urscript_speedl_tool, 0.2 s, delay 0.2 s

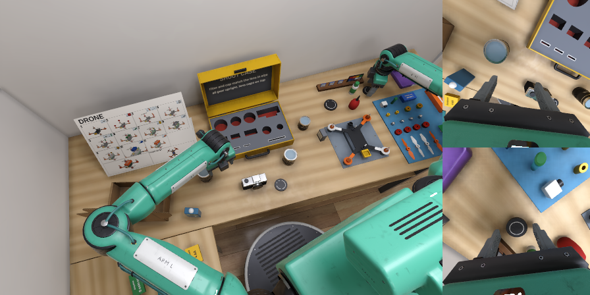R 612 1067 754, 0 100 0, -28 0 -96, 67. L -75 944 339, 0 100 1, 87 0 49, 77. Base. Camera 1097, -7 91 40, 100 8 0

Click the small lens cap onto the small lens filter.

speedl(in_tool([0.001, 0.002, 0.017, 0.00, 0.00, 0.00]), a=5) # right
rq_move(100) # right
speedl(in_tool([0.000, 0.000, 0.000, 0.00, 0.00, 0.00]), a=5) # left
rq_move(76) # left
set_base([0.000, 0.000, 0.00])
